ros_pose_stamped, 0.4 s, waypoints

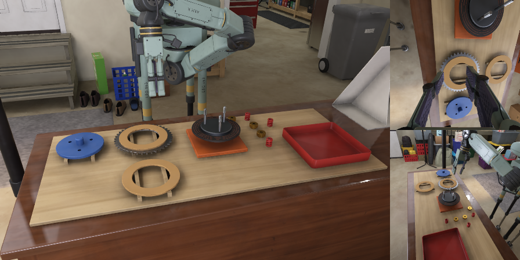R 639 -155 156, 23 -1 -97, 97 0 23, 46. Base. Camera 1520 -257 520, -84 21 -50, 24 97 1
pose: {position: {x: 0.6389, y: -0.1547, z: 0.1560}, orientation: {x: 0.702, y: 0.702, z: 0.080, w: 0.084}}
gripper: {position: 0.0462}
base: {forward: 0.0000, left: 0.0000, turn_left: 0.000}

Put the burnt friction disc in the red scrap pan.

pose: {position: {x: 0.6602, y: -0.0158, z: 0.1528}, orientation: {x: 0.687, y: 0.685, z: 0.170, w: 0.174}}
base: {forward: -0.0001, left: -0.0002, turn_left: 0.000}
